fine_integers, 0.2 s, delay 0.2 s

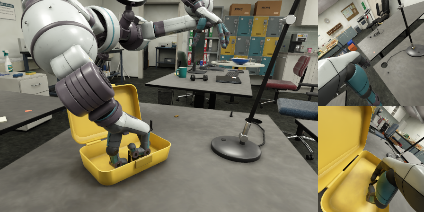R 639 -720 8, 0 0 -100, 39 92 0, 7, tips 24 38 134, 27 77 136, 8 54 88. L 687 -102 321, 0 0 -100, -100 0 0, 119, tips 22 14 152, 30 -130 154, 6 -130 154. Camera 903 -1134 321, -39 87 -29, 91 42 3
63899,-71965,767,-6207,-30785,-49,713,2399,3812,13374,2667,7684,13576,849,5446,8782,68655,-10247,32057,22209,-22215,-9,11900,2152,1354,15194,2992,-12968,15357,582,-13017,15447

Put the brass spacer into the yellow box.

63904,-71973,1884,-6208,-30784,-49,1324,2395,3341,13277,2543,8301,13481,849,5456,9187,68663,-10244,32049,22210,-22214,-12,11900,2152,1354,15194,2992,-12968,15357,582,-13017,15447
